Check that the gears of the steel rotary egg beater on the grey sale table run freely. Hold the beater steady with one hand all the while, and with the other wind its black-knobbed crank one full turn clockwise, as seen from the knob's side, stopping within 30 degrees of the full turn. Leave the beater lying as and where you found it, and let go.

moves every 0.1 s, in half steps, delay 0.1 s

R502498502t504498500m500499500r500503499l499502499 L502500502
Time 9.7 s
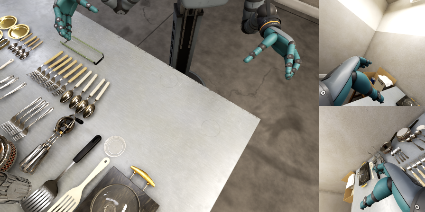C562 R440604374560522423421529446096t515488623i521606624m504606625r487607622l472604602e459643449 L578611340442528423432535564096t515512623i521394624m504394625r487393622l472396602e606657436

Rt507488495m500496500r499509497l497504497
Rt507482492
Rt505484492l498504498
hold
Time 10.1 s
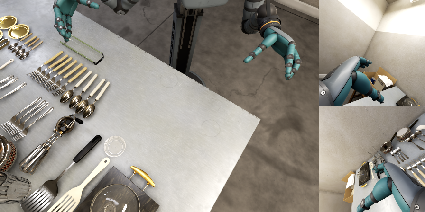C562 R440604374560522423421530446096t522472616i521606624m504603625r487615619l470606601e459642449 L578611340442528423432535564096t515512623i521394624m504394625r487393622l472396602e606657436

Rl499504497
Rl498506496
Rl498506495
hold
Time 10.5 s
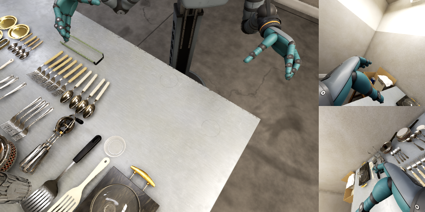C562 R440604374560522423421530446096t523469614i521606624m504603625r487615619l468613597e459642449 L578611340442528423432535564096t515512623i521394624m504394625r487393622l472396602e606657436

hold
Rl499503497
hold
R503498506
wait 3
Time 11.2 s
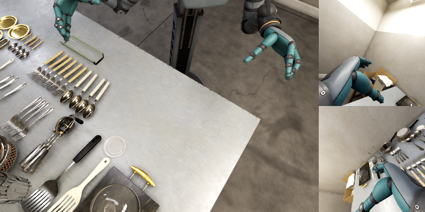C562 R440603375560522423421530446096t524468614i521606624m504603625r487615619l468613596e459642449 L578611340442528423432535564096t515512623i521394624m504394625r487393622l472396602e606657436

hold
Lr500503501
Li501500500m501500500r500525500l501510505
Li502500500m502500500r501555484l504540505
Li502500500r502559458l507562483
Lr502538446l506552457
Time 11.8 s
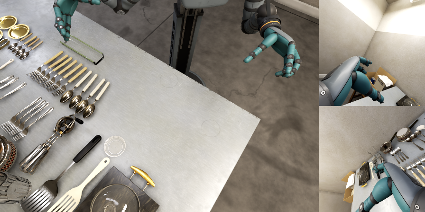C562 R440604375560522423421530446096t524468614i521606624m504603625r487615619l467613596e459642449 L578611340442528423432535564096t515512623i523395624m506394625r488448605l476437606e606657436

Lr502513462l503524456
Ll500502475
Lr500500496l500499491
R502500502500500502500 Ll500500496
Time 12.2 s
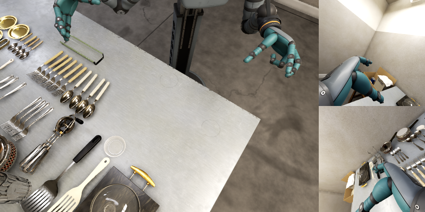C562 R440604375560522423421530446096t524468614i521606624m504603625r487615619l467613596e459642449 L578611340442528423432535564096t515512623i523394624m506394625r490460567l478461563e606657436

R497508494501498506500 Ll501500498
R492516485503494512500
R485526474506492517500
R480536464507490523500 Ll500500499
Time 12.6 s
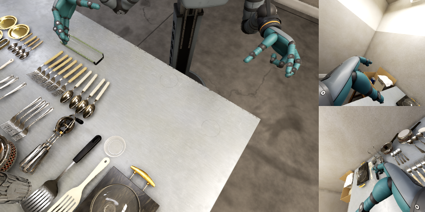C562 R439606372561527426421526444096t524468614i521606624m504602625r487615619l467613596e459642449 L578611340442528423432535564096t515512623i523394624m506394625r490460566l479461560e606657436

R477544460509488529500
R475546459510488531500
R475546457510488531500
R477544456510488531500
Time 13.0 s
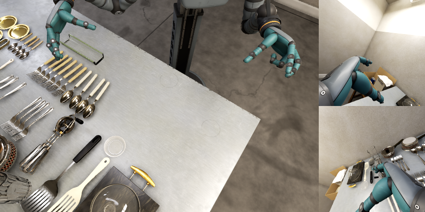C562 R433617363560545434423513438096t524468614i521606624m504602625r487615619l467614596e455640446 L578611340442528423432535564096t515512623i523394624m506394625r490460566l479461560e606657436

R477544456509488529500
R475546457507488529500
R475546459508488531500
R477544458510488531500
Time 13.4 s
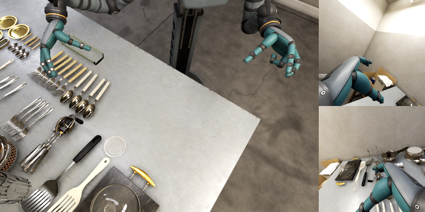C562 R427629353554563444428500430096t524468614i521606624m504602625r487615619l467614596e451637442 L578611340442528423432535564096t515512623i523394624m506394625r490460566l479461559e606657436

R479544456510488531500
R479546456510488531500
R477546456508488531500
R477546456507488529500
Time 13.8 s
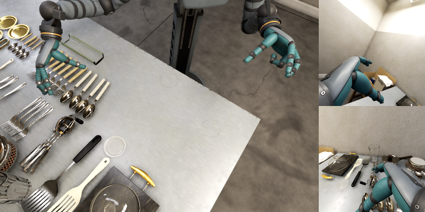C562 R421640343543579455437490423096t524468614i521606624m504602625r487615619l467614595e447633436 L578611340442528423432535564096t515512623i523394624m506394625r490460566l479461559e606657436

R477546456509488529500
R479546456510488531500
R479548456507490529500
R479550458507490527500
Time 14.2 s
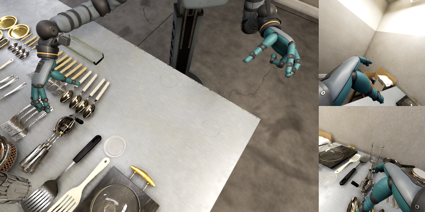C562 R414652333527590465449483416096t524468614i521606624m504602625r487615619l467614595e443629429 L578611340442528423432535564096t515512623i523394624m506394625r490460566l479461559e606657436

R481552462505492522500
R484554468504494516500
R489546477
R494532487498500502500
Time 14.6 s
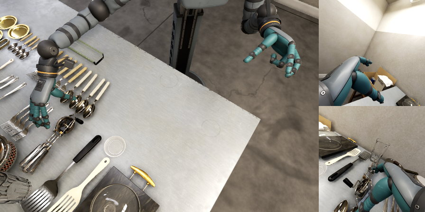C562 R409664325516594471457480412096t524468614i521606624m504602625r487615619l467614595e443627420 L578611340442528423432535564096t515512623i523394624m506394625r490460566l479461559e606657436

R500516496
hold
hold
hold
R502500502
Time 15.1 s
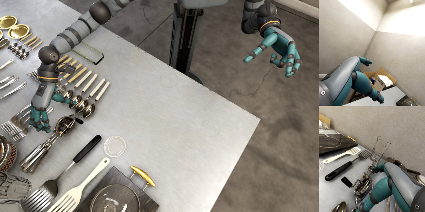C562 R409668324515594470457479412096t524468614i521606624m504602625r487615619l467614595e445628416 L578611340442528423432535564096t515512623i523394624m506394625r490460566l479461559e606657436

R505512495
R509524491500500502500
R509532491
R507536495502500500500
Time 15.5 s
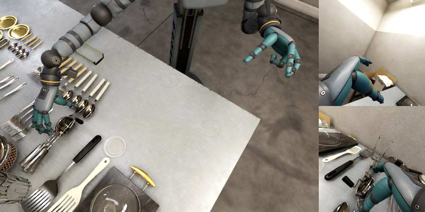C562 R409672322515594470457479412096t524468614i521606624m504602625r487615619l467615595e446629415 L578611340442528423432535564096t515512623i523394624m506394625r490460566l479461559e606657436

R504532500l500501499
R504526502
R502514502
hold
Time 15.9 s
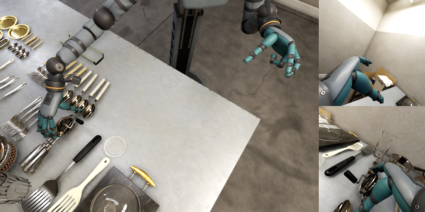C562 R410679321515595471457480412096t524468614i521606624m504603625r487615619l467614595e448631412 L578611340442528423432535564096t515512623i523394624m506394625r490460566l479461559e606657436

R502500504
hold
Rt499502501
Rt498509505
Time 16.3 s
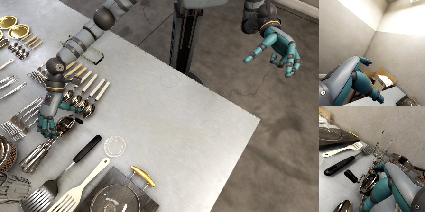C562 R410679321515595471457480412096t523469614i521606624m504602625r487615619l467614595e448631411 L578611340442528423432535564096t515512623i523394624m506394625r490460566l479461559e606657436

Rt498518509
Rt497516507i500499501m500499500
Rt495520506i501500500m500487501
Rt492521505i501498501
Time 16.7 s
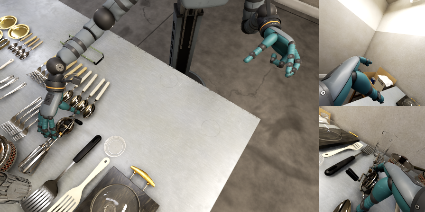C562 R410679321515595471457480412096t522479620i521608623m504603625r487615619l467614595e448631412 L578611340442528423432535564096t515512623i523394624m506394625r490460566l479461559e606657436

Rt491522504i501497501
Rt492522504
Rt497520504i500495502
Rt504518504m500485500
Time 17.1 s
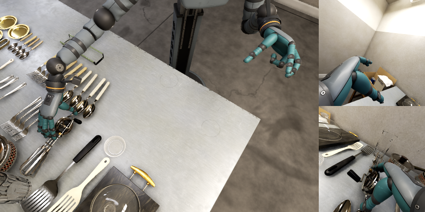C562 R410679321515595471457480412096t514485621i521609623m504605625r487615619l467614595e448631411 L578611340442528423432535564096t515512623i523394624m506394625r490460566l479461559e606657436

Rt509517504i500493502m500484500
hold
hold
hold
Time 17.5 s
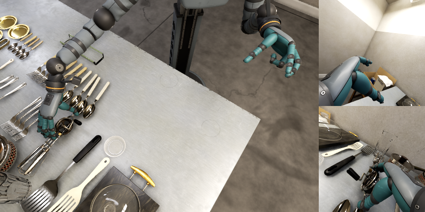C562 R410679321515595471457480412096t523486621i521609623m504604625r487615619l467614595e448631411 L578611340442528423432535564096t515512623i523394624m506394625r490460566l479461559e606657436

hold
hold
Rt497517504i501491503m500487501
Rt495517504i501490503
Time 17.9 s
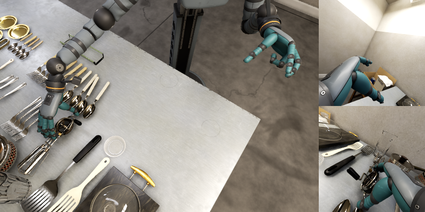C562 R410679321515595471457480412096t524486621i521609623m504604625r487615619l467615595e448631412 L578611340442528423432535564096t515512623i523394624m506394625r490460566l479461559e606657436

Rt493518504
Rt492518504
Rt494519504m500486501
Rt497519504i500491503
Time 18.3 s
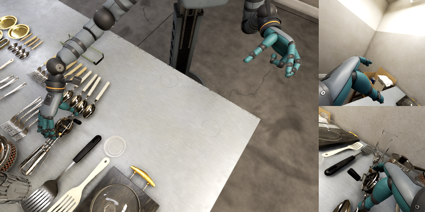C562 R410679321515595471457480412096t519485621i521608623m504604625r487615619l467615595e448631411 L578611340442528423432535564096t515512623i523394624m506394625r490460566l479461559e606657436

Rt501519504
hold
hold
hold
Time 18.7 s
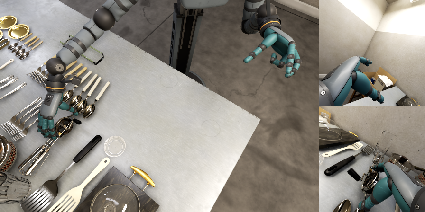C562 R410679321515595471457480412096t520486621i521609623m504604625r487615619l467615595e448631411 L578611340442528423432535564096t515512623i523394624m506394625r490460566l479461559e606657436

hold
Rt504495499i500492503m500492500
Rt509491497m500487501
Rt512494498
Rt510501500i501494502
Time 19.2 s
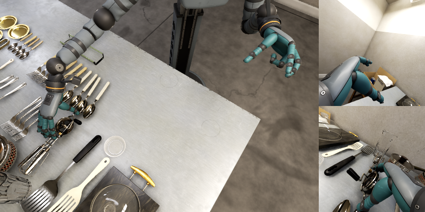C562 R410679321515595471457480412096t526477619i521605624m504599626r487615619l467615595e448631411 L578611340442528423432535564096t515512623i523394624m506394625r490460566l479461559e606657436

Rt503505502i501495501m500492500
Rt499509504i501494502m499492500
Rt497509504m499491500
hold
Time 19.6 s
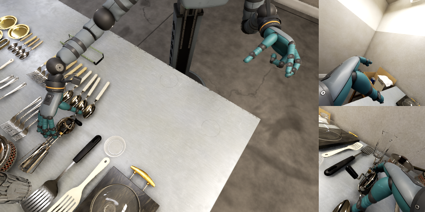C562 R410679321515595471457480412096t533476618i520603625m504597626r487615619l467615595e448631412 L578611340442528423432535564096t515512623i523394624m506394625r490460566l479461559e606657436

hold
Rt494506503i501504499m500494499
Rt486512505i501502499m500487499
Rm500487500
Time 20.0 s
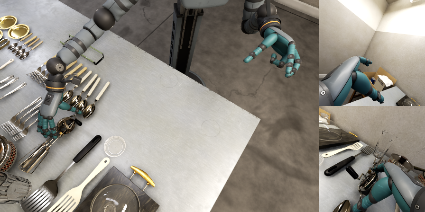C562 R410679321515594471457480412096t530476618i520605624m504597626r487615619l467615595e448631412 L578611340442528423432535564096t515512623i523394624m506394625r490460566l479461559e606657436

Rt492512505i501499500m500486500
Rt499512505i501500500m500485500
Rt503512505
Rt504514506i500501500
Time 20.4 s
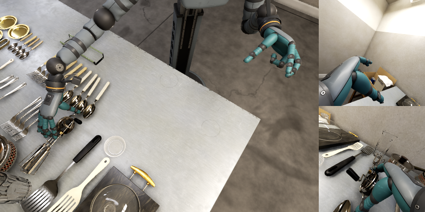C562 R410679321515595471457480412096t524475618i520605624m504598626r487615619l467615595e448631411 L578611340442528423432535564096t515512623i523394624m506394625r490460566l479461559e606657436

hold
hold
hold
Ri502500500
Ri502496501
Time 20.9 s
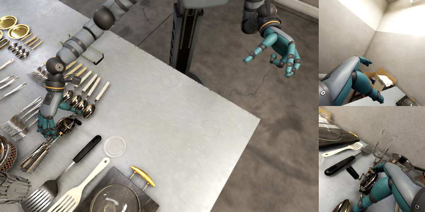C562 R410679321515595471457480412096t529476618i520606624m503597626r487615619l467615595e448631411 L578611340442528423432535564096t515512623i523394624m506394625r490460566l479461559e606657436

hold
hold
hold
hold
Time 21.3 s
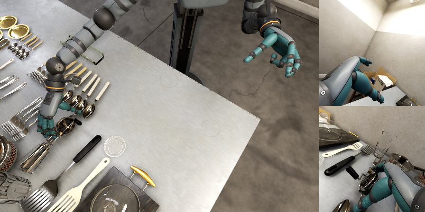C562 R410679321515595471457480412096t529476618i520605624m503597626r487615619l467615595e448631411 L578611340442528423432535564096t515512623i523394624m506394625r490460566l479461559e606657436

Ri502498501
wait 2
Rt494494497i500502499m500507500
Rt494492496i500503499m500509500
Ri500504498m500511499
Rm499508499
